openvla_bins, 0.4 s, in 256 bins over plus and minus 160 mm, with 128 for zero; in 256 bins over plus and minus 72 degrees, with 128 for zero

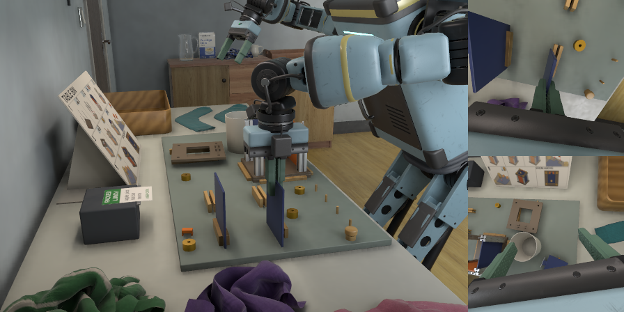R -13 -314 1416, -48 88 2, -47 -27 84, 110. L 78 61 844, 2 95 32, 98 -9 19, 3. Base. Camera 449, -2 -95 -32

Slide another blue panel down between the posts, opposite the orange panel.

128 128 128 128 128 128 255 125 73 144 128 128 128 1 128 128 128
